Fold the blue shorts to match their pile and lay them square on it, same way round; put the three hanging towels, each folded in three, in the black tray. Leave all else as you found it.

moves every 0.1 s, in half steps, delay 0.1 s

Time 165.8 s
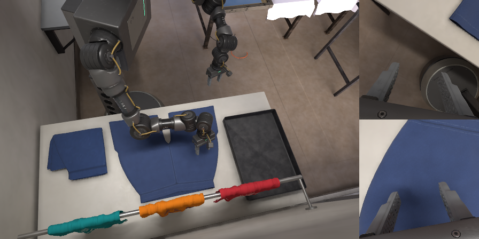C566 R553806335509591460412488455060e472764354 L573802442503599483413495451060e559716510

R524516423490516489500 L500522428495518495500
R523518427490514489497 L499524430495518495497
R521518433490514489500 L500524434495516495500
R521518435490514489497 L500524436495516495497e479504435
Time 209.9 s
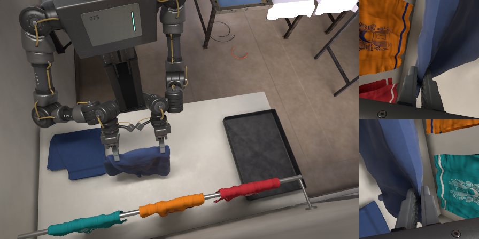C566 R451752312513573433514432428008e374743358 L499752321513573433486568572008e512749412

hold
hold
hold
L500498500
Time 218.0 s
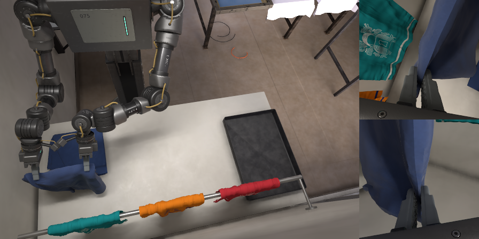C566 R373751291495570429531434432008e364756393 L421752300495571430469566568008e489726373

hold
hold
hold
hold
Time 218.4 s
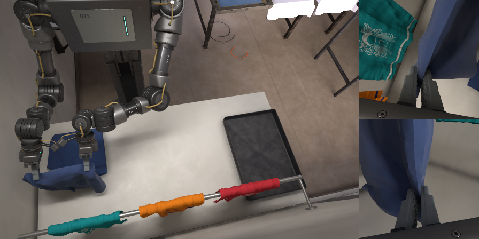C566 R373751291495570429531434432008e364756393 L421752300495571430469566568008e490726373

hold
hold
hold
R499502504 L498502506
R499506509 L497506510
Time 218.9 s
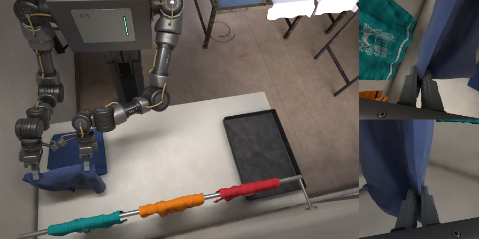C566 R373751291495570429531434432008e364756393 L421752300495571430469566568008e490726373

R495508514 L497508515
R496510517 L497510518
R496512517 L496512519
R494514518 L495512521
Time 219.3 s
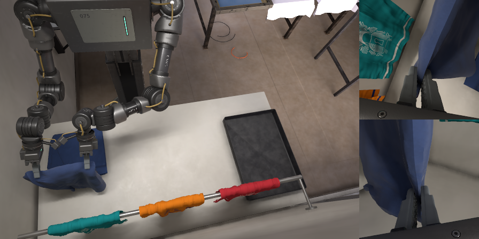C566 R372753294495570429531434432008e364757396 L420754303495571430469566568008e490727374

R495516521 L495512521
R495516521 L495514524
R495516521 L495516524
R495516521 L495518524
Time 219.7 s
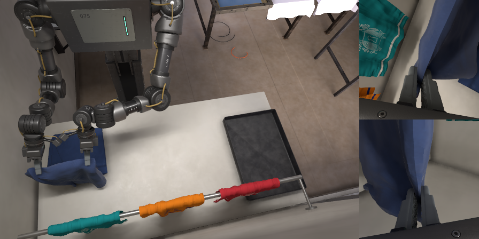C566 R371757298495570429531434432008e363759401 L419757308495571430469566568008e491729375

R494518523 L497518522
R495518524 L497518525
R494522525 L496520527
R494522525 L496522527
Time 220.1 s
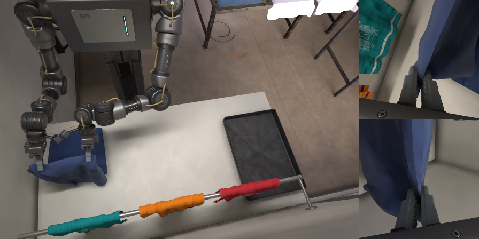C566 R370761303495570429531434432008e363761407 L418761313495571430469566568008e491731376

R495524528502500501500 L495524528
R495526528 L495524528
R493526527e511508537 L494526530
R494526530e514510539 L494526530502500501500
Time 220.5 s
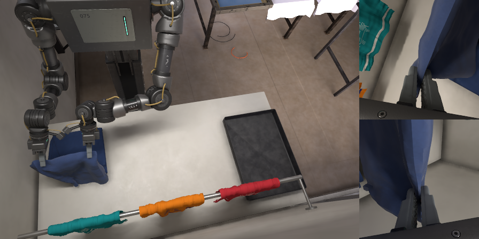C566 R369767308495571430531435431008e363763414 L417767318495571429469566568008e492733378

R495526531e505508538 L496526529
R494526530500500503500e496506537 L496526529
R493526527e499504536 L495526528500502500500
R493528527502500501500e501504537 L495526528
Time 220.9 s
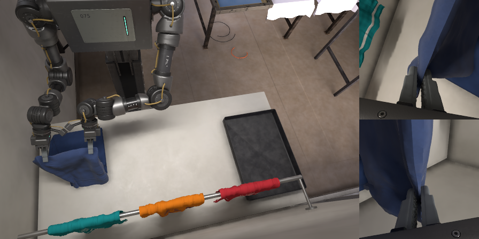C566 R368772314494571430532435431008e366765422 L415772325495571430469565569008e493735379

R493528527e503502537 L495526528502500501500
R495526528e506502536 L495526528
R495524528e509502536 L496526529502500501500
R494526530502500501500e507502535 L496526529
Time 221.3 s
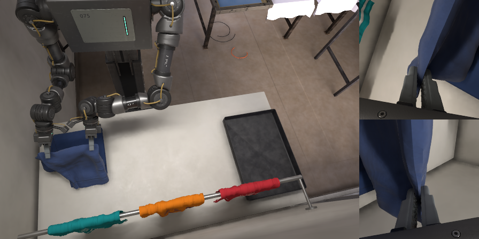C566 R367778320494572431532436430008e367766430 L414778330494572431469565570008e493736380

R495528528e507500535 L495526528
R493528527e506500533 L495526528503500500500
R493528527501500498500e506500533 L495526528
R495528528e504498532 L495528528
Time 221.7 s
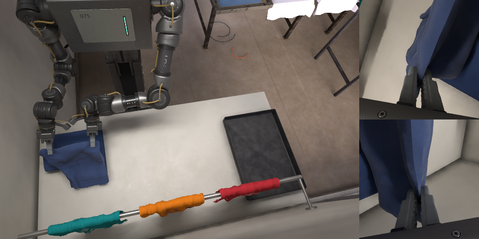C566 R366784326494573431532436430008e369766437 L413784336494573432469564571008e492737381

R495526528e504496532 L496526527500500500500
R495526528502500501500 L496524527
R494524525 L495524528503500500500
R494524525503500500500 L494524525
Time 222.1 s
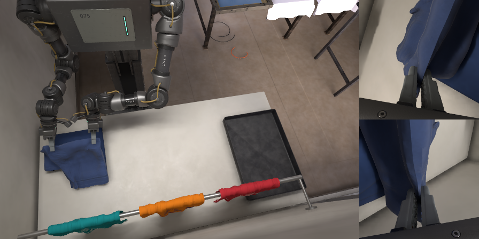C566 R365789332495573432531437429008e370766444 L412790342495573432469564571008e491738382

R493522524 L494522525
R494522525 L495520524
R495520524502500501500 L497520525503500500500
R495520524 L497520525
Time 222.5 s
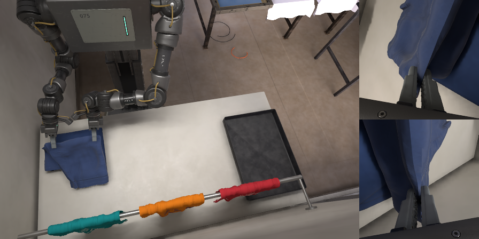C566 R363794337495574433530437428008e369765450 L411794347495574433470563572008e490739384

R495520524 L497520525
R495522524500500500500e504496525 L495520524
R494520525e505496523 L494520525502502501500
R494520525503500500500e501494523 L494520525
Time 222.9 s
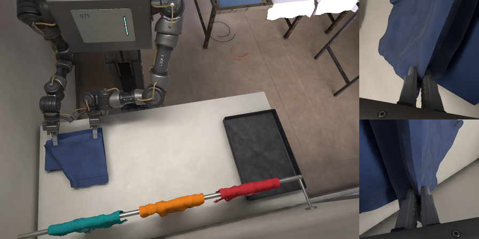C566 R362799342495575434530438428008e369764455 L410799352495575434470562572008e488740386

R495520524 L497518525503500500500
R497518522 L495518524
R495518524 L495518524
R495518524500502500500 L495518524
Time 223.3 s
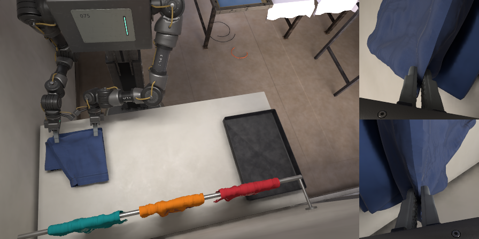C566 R361803347495576435530439427008e369763460 L409803357495576435471561573008e486741387

R495516521503502500500 L497516522
R495516521 L498514520502500501500
R496514519 L496514519
R497514518 L496512517
